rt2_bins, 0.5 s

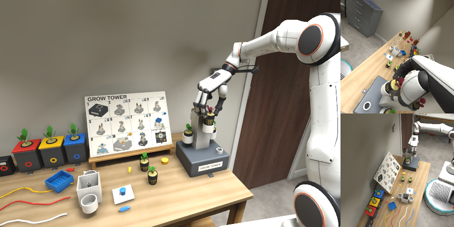R 571 76 300, 0 0 -100, -16 99 0, 37, tips 21 36 176, 34 95 178, 9 94 177, -14 60 79, -31 60 72. Base. Camera -140 394 616, 90 -17 -39, -17 -98 3

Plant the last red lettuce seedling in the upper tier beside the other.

0 128 128 103 128 128 128 214 128 128 128 128 128 128 128 128 128 128 128 128 128 128 128 128 128 128
